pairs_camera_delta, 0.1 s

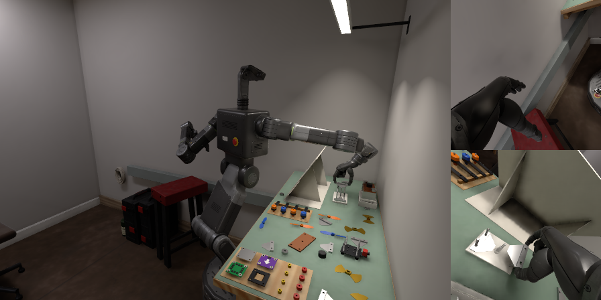R 668 184 1381, 1 97 25, -89 -11 44, 37, tips 16 12 125, 15 83 125, 6 44 66, -10 41 59, -22 40 54. L -183 11 1845, 0 97 25, -83 14 -54, 96, tips 15 12 123, 21 -106 124, 4 -106 125, -13 -107 122, -28 -104 102. Base. Camera 1463, 0 -97 -25

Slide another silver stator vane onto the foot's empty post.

R: position x=+0 y=+4 z=+1 rotation rx=+0.0 ry=+0.4 rz=+0.1 grip=-15 thumb thumb_x=+0 thumb_y=+6 thumb_z=+0 index index_x=+0 index_y=-5 index_z=+0 middle middle_x=+0 middle_y=+0 middle_z=+0 ring ring_x=+0 ring_y=+0 ring_z=+1 little little_x=+1 little_y=+0 little_z=+1 | L: position x=+0 y=+0 z=+0 | base forward=+0 left=+0 turn_left=+0.0
